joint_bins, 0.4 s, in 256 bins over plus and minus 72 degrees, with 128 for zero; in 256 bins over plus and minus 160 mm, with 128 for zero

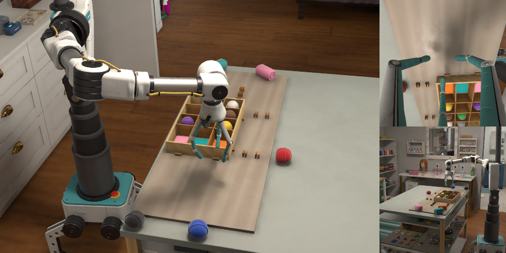R joints 109 63 -116 82 -81 80 59, 565 -398 107, 0 1 -100, -74 67 0, 75, tips 0 -44 199, 38 22 200, -38 22 199. Torso joints 326. Base. Camera 668 -1788 1158, -11 82 -56, 99 10 -4

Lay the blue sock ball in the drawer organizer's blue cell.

130 136 125 114 129 130 129 111 128 128 128 128 128 128 128 128 128 127 128 128 128
